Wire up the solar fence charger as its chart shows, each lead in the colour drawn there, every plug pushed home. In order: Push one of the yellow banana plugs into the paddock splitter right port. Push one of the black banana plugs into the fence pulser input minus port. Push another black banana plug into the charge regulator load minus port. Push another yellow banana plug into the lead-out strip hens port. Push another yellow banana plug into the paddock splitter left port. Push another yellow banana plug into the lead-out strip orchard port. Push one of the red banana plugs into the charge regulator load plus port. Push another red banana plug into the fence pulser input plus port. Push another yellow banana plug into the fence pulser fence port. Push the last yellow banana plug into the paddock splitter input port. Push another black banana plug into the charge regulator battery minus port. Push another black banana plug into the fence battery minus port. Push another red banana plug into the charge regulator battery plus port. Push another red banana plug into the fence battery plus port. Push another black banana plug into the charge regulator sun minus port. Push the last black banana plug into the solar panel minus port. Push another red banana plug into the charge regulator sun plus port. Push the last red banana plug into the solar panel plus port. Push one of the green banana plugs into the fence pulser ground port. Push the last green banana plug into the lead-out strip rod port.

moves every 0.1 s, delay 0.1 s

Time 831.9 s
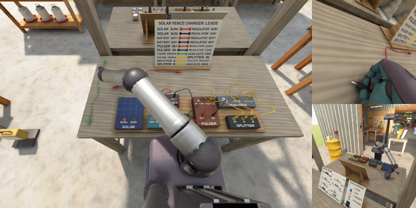C562 R441698404500600500569500573000t517534606i519554607m506544569r490540562l479539556e480598332 E500562

R501472499t504524485i505476482m500500497r500500497l500500498
R501469499
R501472499t504523484i506476480m500500497r500501497l500500498
R501480499
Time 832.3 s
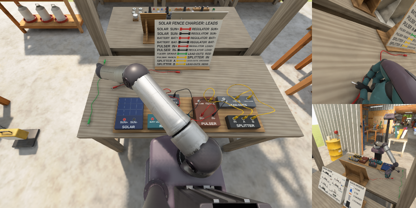C562 R441689404500600500569500573000t516535606i519554609m506544566r491540559l479540553e482591332 E500562

R501488499m500500497l500501498
hold
Rm500501498r499501499l500501499
hold
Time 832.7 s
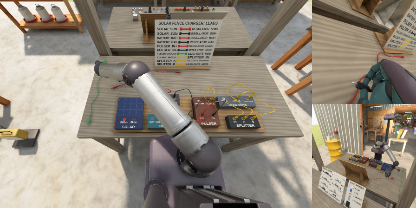C562 R441686404500600500569500573000t516535606i519554609m506544563r490541557l478541551e482589332 E500562

R501499499
R501499498r500502499l500501499
R504497491499499499500
R508494482498498497500
R514490466496496494500e501472489
